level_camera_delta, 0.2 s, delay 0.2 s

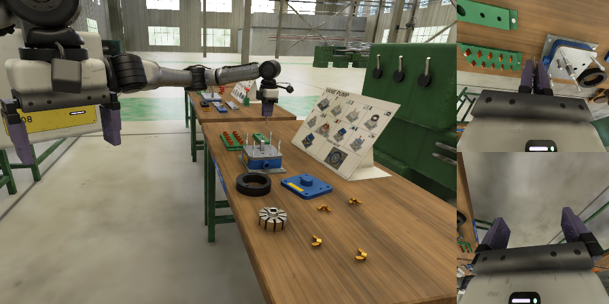R -203 125 349, 0 100 0, -72 0 -70, 94. L 166 262 1144, 0 100 1, 19 1 -98, 7. Camera 1256, 1 36 93, 100 -2 0

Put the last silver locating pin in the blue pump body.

R500500500500500500500 L497502394499499501493
